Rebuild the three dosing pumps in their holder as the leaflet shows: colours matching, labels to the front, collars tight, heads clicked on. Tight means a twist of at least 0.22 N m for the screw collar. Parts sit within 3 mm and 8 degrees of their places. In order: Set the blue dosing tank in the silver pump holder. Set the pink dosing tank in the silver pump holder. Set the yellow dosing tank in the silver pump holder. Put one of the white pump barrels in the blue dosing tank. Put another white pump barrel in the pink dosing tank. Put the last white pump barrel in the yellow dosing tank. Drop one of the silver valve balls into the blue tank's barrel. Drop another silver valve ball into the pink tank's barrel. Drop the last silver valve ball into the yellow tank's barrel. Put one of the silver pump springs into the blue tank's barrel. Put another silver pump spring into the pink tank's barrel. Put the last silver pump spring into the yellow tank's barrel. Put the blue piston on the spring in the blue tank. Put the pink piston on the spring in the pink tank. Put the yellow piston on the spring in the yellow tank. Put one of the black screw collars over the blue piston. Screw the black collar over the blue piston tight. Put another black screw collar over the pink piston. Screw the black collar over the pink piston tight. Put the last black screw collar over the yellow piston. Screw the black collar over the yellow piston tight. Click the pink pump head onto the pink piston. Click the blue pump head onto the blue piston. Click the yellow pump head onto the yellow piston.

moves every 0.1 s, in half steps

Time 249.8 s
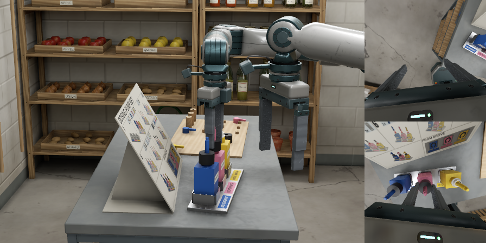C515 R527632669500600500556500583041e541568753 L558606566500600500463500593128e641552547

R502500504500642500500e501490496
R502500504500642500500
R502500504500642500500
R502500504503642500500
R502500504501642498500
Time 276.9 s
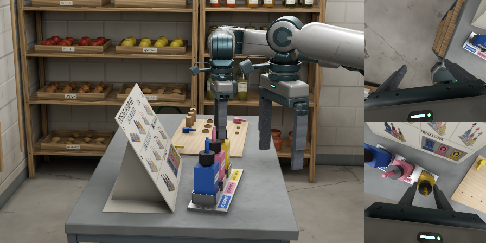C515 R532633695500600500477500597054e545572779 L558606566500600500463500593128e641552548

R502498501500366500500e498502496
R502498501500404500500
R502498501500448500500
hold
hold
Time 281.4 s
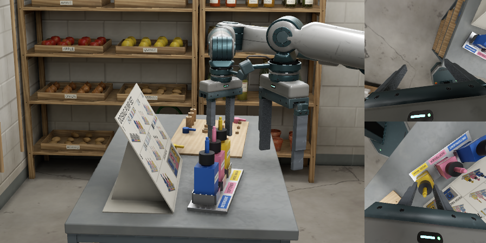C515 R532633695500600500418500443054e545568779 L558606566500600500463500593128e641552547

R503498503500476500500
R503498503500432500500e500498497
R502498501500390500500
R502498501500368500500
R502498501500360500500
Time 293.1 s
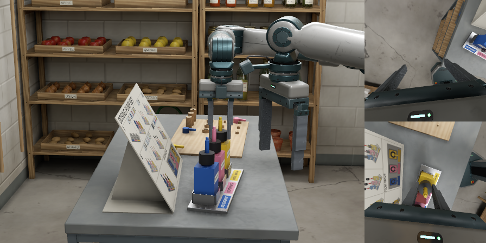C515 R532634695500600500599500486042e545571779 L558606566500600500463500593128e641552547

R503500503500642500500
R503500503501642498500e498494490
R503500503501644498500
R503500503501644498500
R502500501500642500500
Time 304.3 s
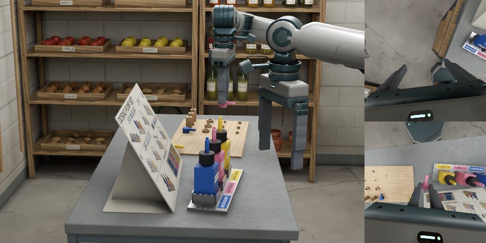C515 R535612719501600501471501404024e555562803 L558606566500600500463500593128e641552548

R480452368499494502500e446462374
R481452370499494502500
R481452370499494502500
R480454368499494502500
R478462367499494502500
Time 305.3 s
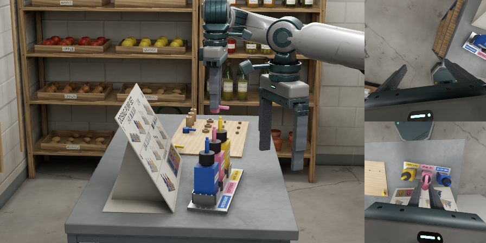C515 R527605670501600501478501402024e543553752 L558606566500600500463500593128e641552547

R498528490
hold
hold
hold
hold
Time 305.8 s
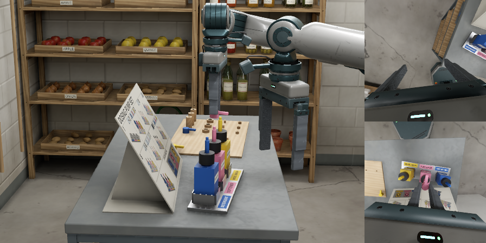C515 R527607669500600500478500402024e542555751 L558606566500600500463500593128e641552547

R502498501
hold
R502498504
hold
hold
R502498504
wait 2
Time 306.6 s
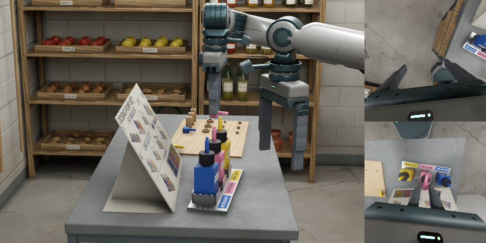C515 R527607669500600500478500402024e542555752 L558606566500600500463500593128e641552547

R502508501
R502516501
R502528501
R502532501
R503530503
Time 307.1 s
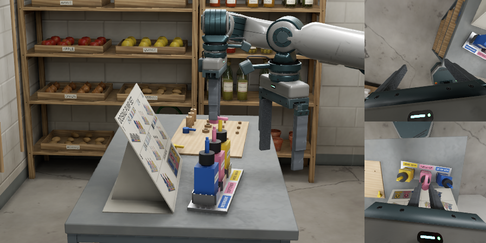C515 R527612669501600500478500402024e542557752 L558606566500600500463500593128e641552547

R503526503
R503522503
R502522501
R502522501
R502526501500498500500
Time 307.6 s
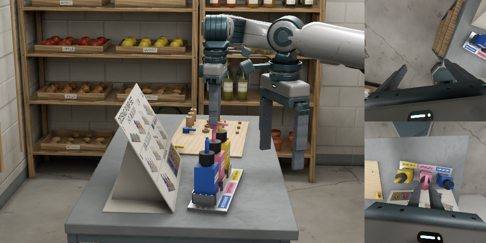C515 R527616669500600500478500402024e542560752 L559606566500600500463500593128e641552547

R500524503
hold
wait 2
R502508504
R502500504
R502494504
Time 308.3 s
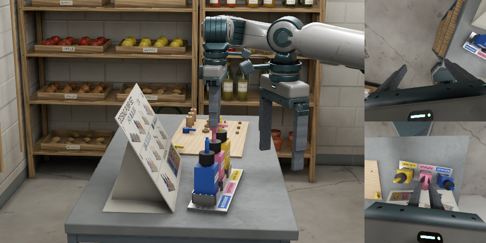C515 R527617669500600500479500402024e542560752 L558606566500600500463500593128e641552548

R502488504
hold
hold
hold
R502496501
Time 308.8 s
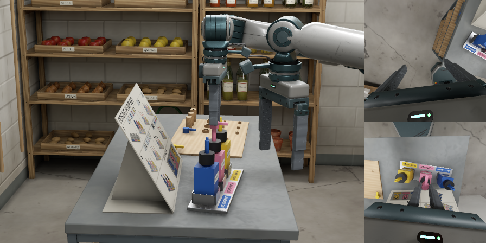C515 R527615669500600500479500402024e542560752 L558606566500600500463500593128e641552547

hold
hold
hold
hold
hold
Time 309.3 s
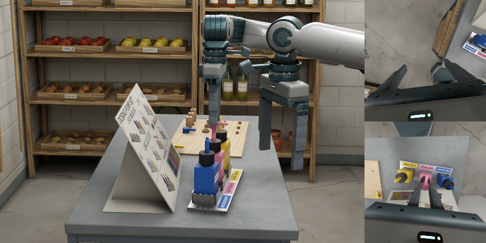C515 R527615669500600500479500402024e542560752 L558606566500600500463500593128e641552547

R502500501
R502504501
hold
R503502503500500500515
hold
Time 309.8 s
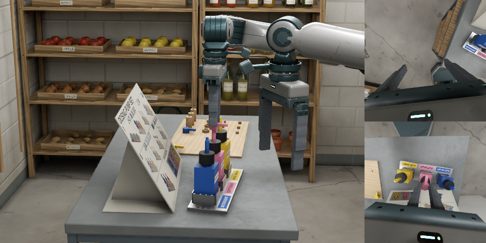C515 R527616669500600500479500402039e542560752 L558606566500600500463500593128e641552547

hold
hold
R500496503
R501480506
R499462517
R495462553499502502500
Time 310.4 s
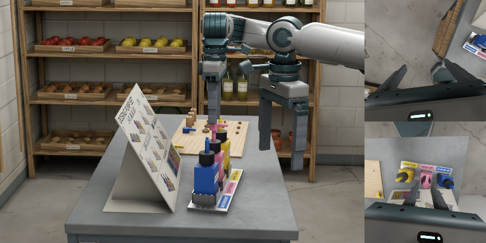C515 R527613670500600500479500402039e542559753 L558606566500600500463500593128e641552547

R489474595500504500495
R485498628500504500500e513502612
R481514641500504500500e518514625
R482526644500504500500
R483532642
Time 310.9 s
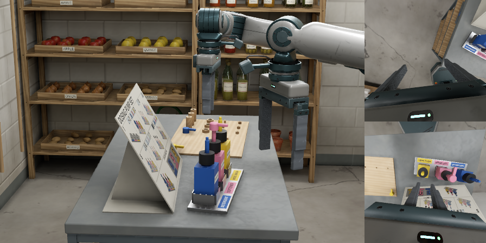C515 R523614696500600500476499403034e545559775 L558606566500600500463500593128e641552547

R484532641501504498500
R483532639501504498500
R481532641
R481532641500504500500
R484532641502506501500
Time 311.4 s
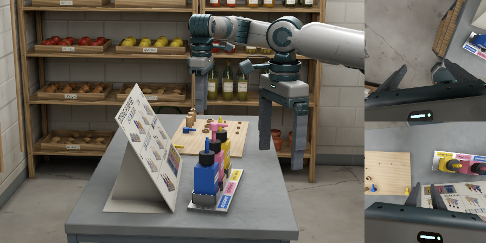C515 R518621726500600499473499404034e553566800 L558606566500600500463500593128e641552547

R484534641e557522594
R483532639502504501500e559516588
R483532639500504500500
R483532639501504498500
R483534639501504498500
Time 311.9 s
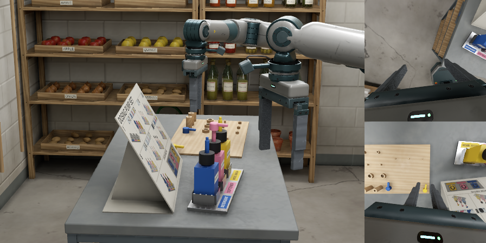C515 R514628752500600500471500404034e566570820 L558606566500600500463500593128e641551547

R483532639502504501500
R483532639502504501500
R483532639502504501500
R484530638502504501500
R484534638502506501500
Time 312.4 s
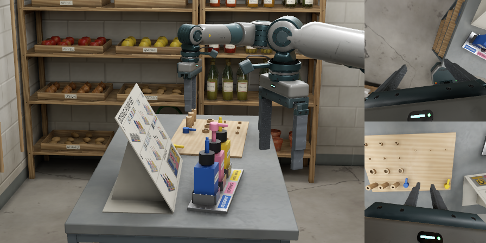C515 R510636784500600500468500405034e579573832 L558606566500600500463500593128e641551547

R484536635
R486546623502504501500
R487554606
R492554572502502501500
R497544541
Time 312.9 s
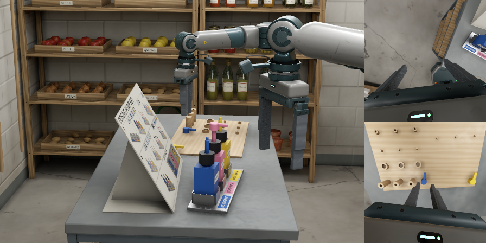C515 R506645806500600500465500406034e586576838 L558606566500600500463500593128e641551547

R500526516
hold
hold
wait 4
R503496497
hold
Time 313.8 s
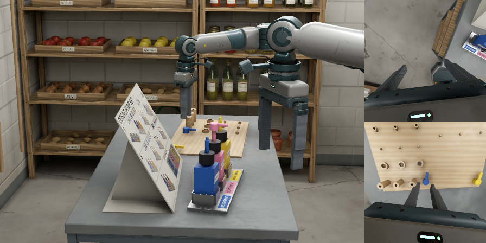C515 R506649808500600500465500406034e586577838 L558606566500600500463500593128e641551547

R503496497
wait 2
R503508497
R503522497500502500500
R504542498
R504554498
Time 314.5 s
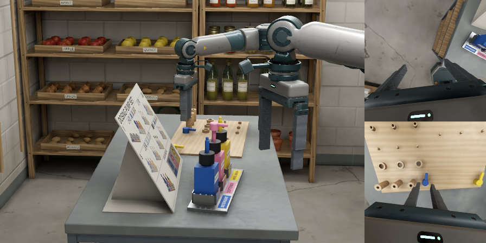C515 R506652808500600500464500407034e586577838 L558606566500600500463500593128e641551547

R504552498
R504544498
R503532500
R503524500
R503514500
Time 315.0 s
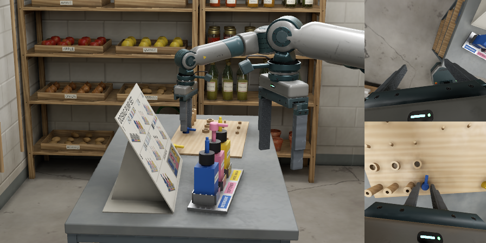C515 R506662808500600500464500407034e585579837 L558606566500600500463500593128e641551547

hold
hold
hold
R501496498500500500466
hold
hold
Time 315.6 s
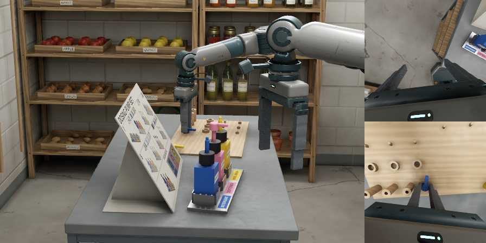C515 R506663808500600500464500407025e585580837 L558606566500600500463500593128e641551547

hold
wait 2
R503478497
R504456493
R504426470500498500500e494482498
R509410442e486478491
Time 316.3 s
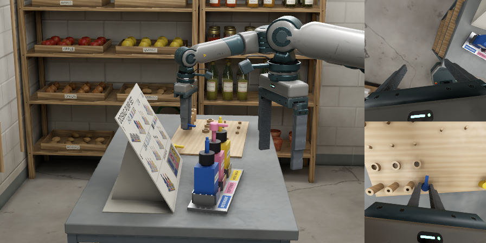C515 R506659807500600500464500407025e585578837 L558606566500600500463500593128e641551547

R510408410500498500500e473480483
R513420388500498500500e462484474
R514434374500496500500e454488462
R514444368e446488455
R513450365498496499500e441484448
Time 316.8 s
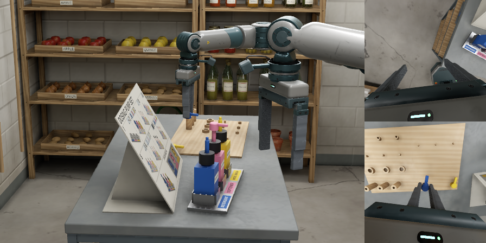C515 R508641784499600501466500406025e579575832 L558606566500600500463500593128e640552548

R515454364
R516454362498496499500
R516456362
R515454364500496500500
R515454364
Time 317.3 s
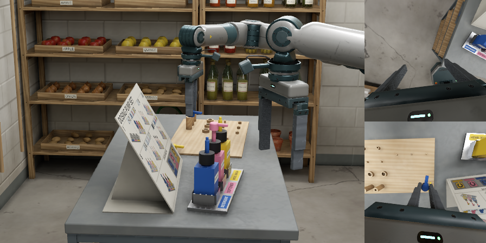C515 R511632755500600500469500405025e566571820 L558606566500600500463500593128e640552548

R515454364500496500500
R515456364e438474409
R515454364498496499500
R516456365
R513454365500496500500
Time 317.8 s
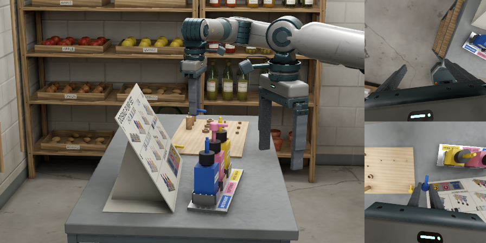C515 R513623727500600500471500404025e554566801 L558606566500600500463500593128e641552547

R513456365
R515454364499496502500
R515456364499496502500
R516454365
R515456367500496500500
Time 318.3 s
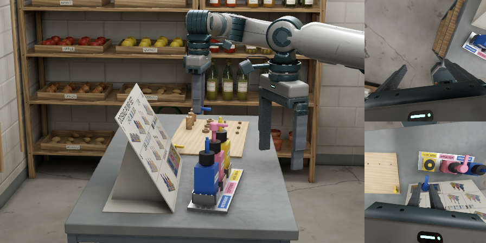C515 R516614698500600501474501404025e545561777 L558606566500600500463500593128e641552547

R513456365e481466370
R513456365499496502500
R513454365499496502500
R515456367
R513462365499496502500
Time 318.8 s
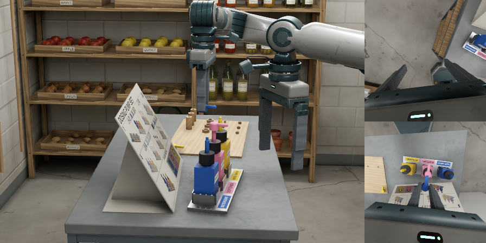C515 R519605669501600501476501403025e543554749 L558606566500600500463500593128e641552547

R513474365
R513500375499496502500
R512524395
R508540431
R505540465
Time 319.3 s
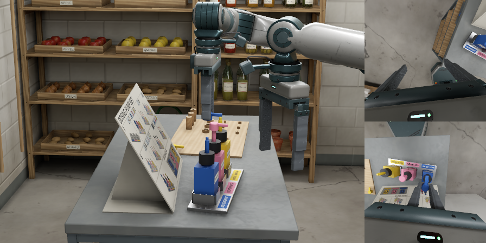C515 R521606645501600501478501402025e546553725 L558606566500600500463500593128e641552547

R502526491
R502512501
hold
hold
hold
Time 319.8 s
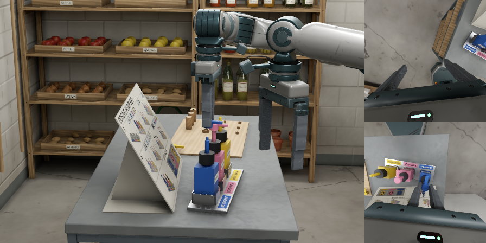C515 R521609643500600500478500402025e546555724 L558606566500600500463500593128e641552547

hold
hold
R501500508
hold
hold
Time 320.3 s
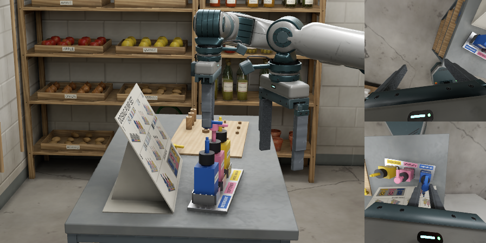C515 R521609643500600500478500402025e546555724 L558606566500600500463500593128e641552547

hold
R502498504
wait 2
R500506503
R500516503
R500526503
R500530503
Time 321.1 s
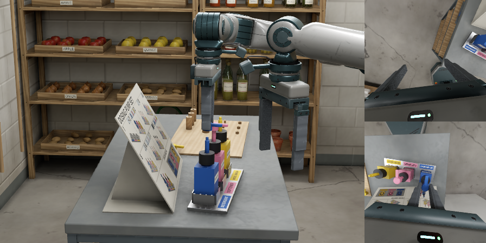C515 R521612644500600501478501402025e545556725 L558606566500600500463500593128e641552547

R502530501
R503526503
R503524503
R502522504
R502522504
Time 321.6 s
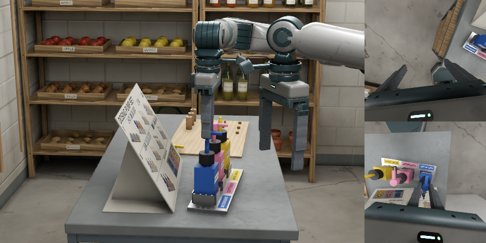C515 R521617643500600500478500402025e545559725 L558606566500600500463500593128e641552547

R502524504
R500524503
hold
hold
hold
R500506503
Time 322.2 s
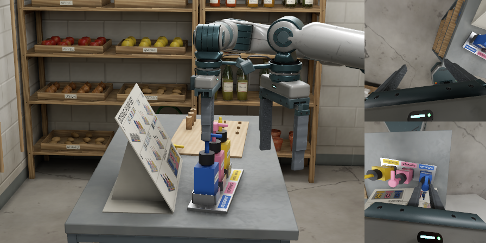C515 R521619644500600500478500402025e544560725 L559606566500600500463500593128e641552547

R500500503
R500494503
R503488503
R503488503
hold
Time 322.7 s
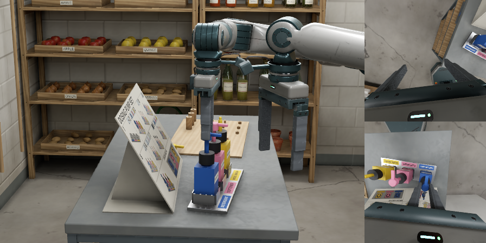C515 R521618643500600500478500402025e545560725 L558606566500600500463500593128e641552547

hold
hold
hold
R502500504
R502502504
hold
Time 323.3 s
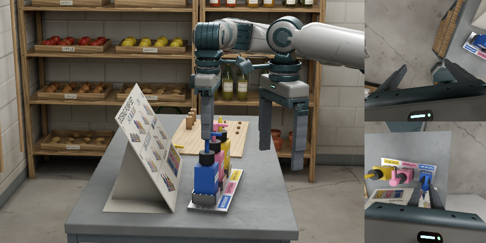C515 R521618643500600500478500402025e544560725 L558606566500600500463500593128e641552547

R503500503500498500515
hold
R502500501
hold
R500496503
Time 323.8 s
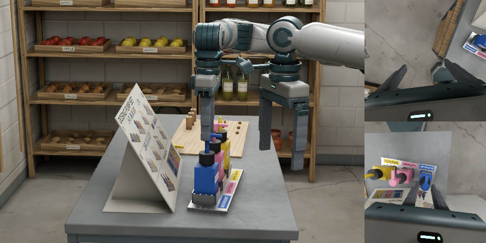C515 R521618643500600501479501402040e545560725 L558606566500600500463500593128e641552547

R502480504
R501462511
R494450545499502502500
R485452584
R475462617498504499500
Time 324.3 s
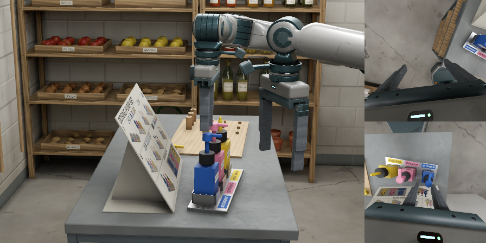C515 R520611649499600500478500402040e544556730 L558606566500600500463500593128e641552547

R471474635
R470480639500504497500
R473484639
R473484636500504500500
R474486637
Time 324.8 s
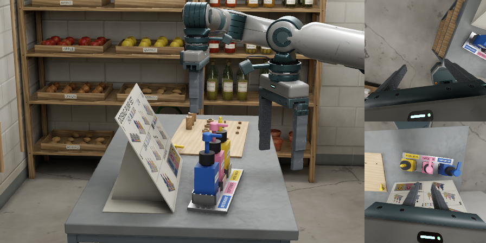C515 R513607677500600499476499403040e542556756 L558606566500600500463500593128e641552547

R473488639502504501500
R471490640501504498500
R470492639501504498500
R471496637
R471500637502504501500e527506590
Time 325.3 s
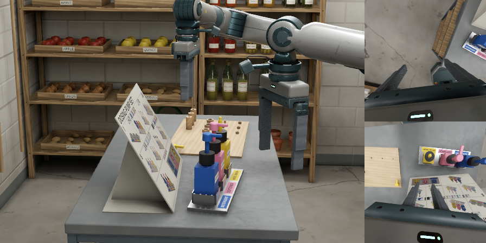C515 R507605706500600499474499404040e546557779 L558606566500600500463500593128e641552547

R473504639e529506587
R473510636502504501500
R473518636
R474530634501504498500
R475542630
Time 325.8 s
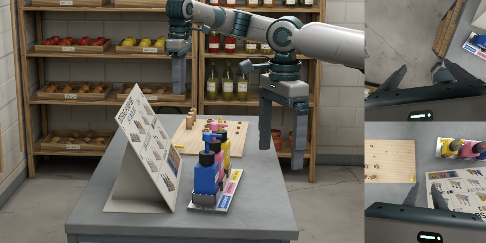C515 R500608734500600500471500404040e553560799 L558606566500600500463500593128e641552547

R477560619
R480578605502502501500
R486600579502502501500
R489618554
R495630527e507546514
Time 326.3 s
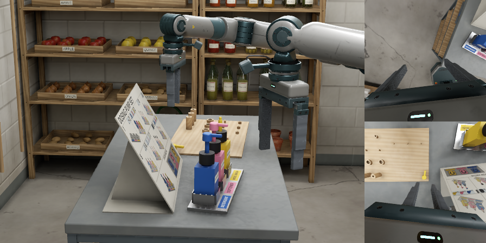C515 R495626755500600500470500405040e559569810 L558606566500600500463500593128e641552547

R498632512
R503626503
R503616500
R503590500
R503562500
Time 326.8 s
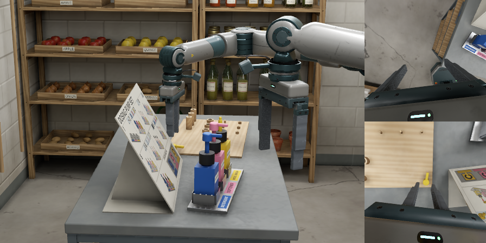C515 R495652756500600501470501405040e560578811 L558606566500600500463500593128e641552548

R503530500
R503512500
hold
hold
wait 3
R504496495
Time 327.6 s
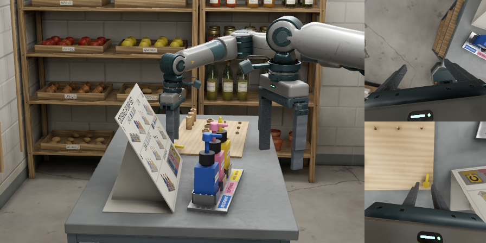C515 R495657756500600500470500405040e560580811 L558606566500600500463500593128e641552548

hold
hold
hold
hold
R501500498500504500500
R501502498500510500500
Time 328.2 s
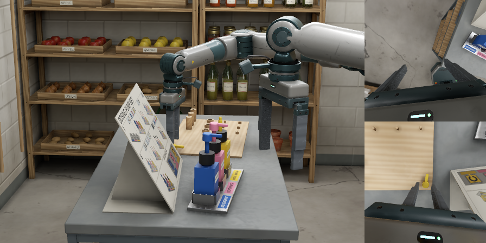C515 R495656756500600500469500405040e560580811 L558606566500600500463500593128e641552548

R501506498500518500500
R504508498500524500500
R504512498500522500500
R503514500500518500500
R503518500
